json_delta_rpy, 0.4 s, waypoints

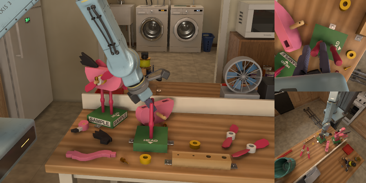R 546 310 126, 44 26 -86, 50 -87 -1, 23. Base. Camera 596 -534 518, -11 92 -37, 99 11 -1

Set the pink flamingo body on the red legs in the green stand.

{"arm": {"position": {"x": -7.1, "y": -12.5, "z": 51.3}}}
